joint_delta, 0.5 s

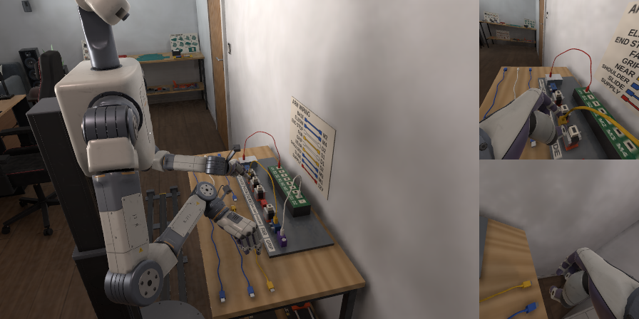R joints -2 31 -50 122 -39 -103 85, 381 -231 152, 20 -28 -94, 72 -61 33, 13, tips 15 27 124, 15 67 125, 7 43 74, -10 40 66, -22 39 59. L joints -4 14 -33 106 -45 -87 140, 478 219 138, 71 0 -71, 0 -100 0, 5, tips 14 -32 124, 16 -59 125, 7 -45 63, -10 -43 55, -22 -42 50. Torso joints 886. Base. Camera 215 -915 850, 17 86 -48, 98 -22 -4

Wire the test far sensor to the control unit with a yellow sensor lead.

R501500501500502500499499t500500500i500500500m499500499l500500500 L526594592480621577471495t501489497i502510496m500500500r500500500l500500500
